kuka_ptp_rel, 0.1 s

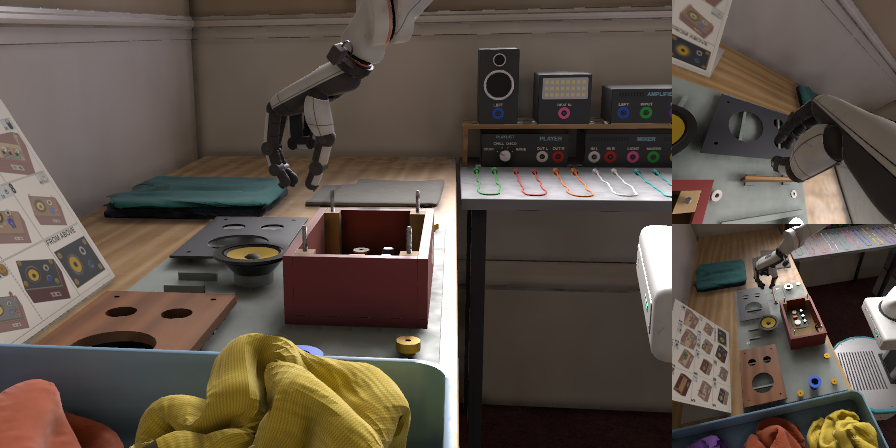R joints 23 24 102 17 18 -33, 698 -222 123, 4 -2 -100, 97 -23 5, 24, tips 21 44 177, 33 89 178, 9 89 178, -14 57 94, -30 55 85. Torso joints 450. Base. Camera 257 999 347, 29 -93 -23, -96 -29 -2

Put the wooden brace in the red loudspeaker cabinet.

PTP_REL {A1 1.26, A2 0.83, A3 -0.62, A4 5.50, A5 2.03, A6 -9.25}
GRIP(24.4)
